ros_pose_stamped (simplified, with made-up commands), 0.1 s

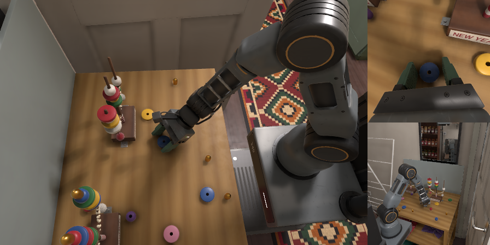R 481 -88 22, 64 30 -71, 42 -91 0, 56. Base. Camera 478 187 716, -9 -43 -90, -99 9 6
pose: {position: {x: 0.4810, y: -0.0878, z: 0.0222}, orientation: {x: -0.903, y: -0.198, z: -0.374, w: 0.082}}
gripper: {position: 0.0562}
base: {forward: 0.0000, left: 0.0000, turn_left: 0.000}

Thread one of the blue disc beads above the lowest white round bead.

pose: {position: {x: 0.4811, y: -0.0878, z: 0.0211}, orientation: {x: -0.903, y: -0.196, z: -0.372, w: 0.085}}
gripper: {position: 0.0163}
